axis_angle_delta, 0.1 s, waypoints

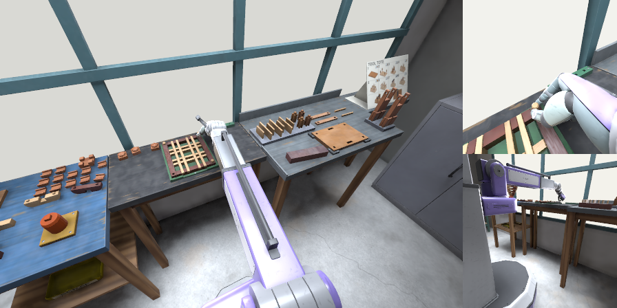R 864 -45 863, 47 55 -70, 71 -70 -7, 0, tips 15 35 123, 16 59 122, 7 32 69, -8 28 64, -17 31 56. Base. Camera 31 137 1487, 67 -30 -68, -41 -91 0

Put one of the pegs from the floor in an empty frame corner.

position: 0.1 0.1 -0.1; rotation: 0.21 0.98 0.05 0.8; gripper: 0.0; thumb: 0.2 2.4 -1.0; index: 0.3 -1.6 -0.5; middle: 0.0 0.0 0.1; ring: -0.1 0.0 -0.1; little: 0.0 -0.1 0.2
base: 0.0 0.0 0.0
